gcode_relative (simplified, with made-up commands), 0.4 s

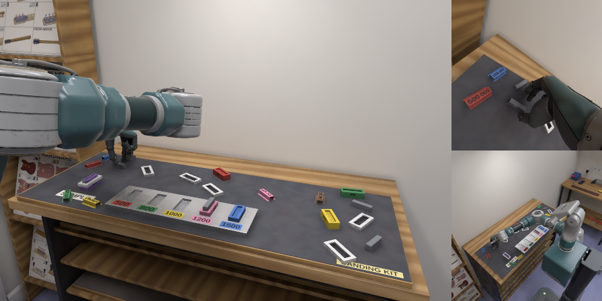R 584 84 49, 0 0 -100, 99 -11 0, 30, tips 15 24 124, 24 70 125, 6 69 126, -10 40 66, -21 39 60. Base. Camera -243 -544 456, 89 30 -36, 32 -95 1

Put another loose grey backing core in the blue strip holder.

G91 G1 X0.4 Y0.4 Z-11.7 A0.0 B0.0 C0.0 S16.2
M100 (thumb) 0.2 5.6 0.0
M100 (index) 0.0 -6.6 0.1
M100 (middle) 0.0 -8.7 0.1
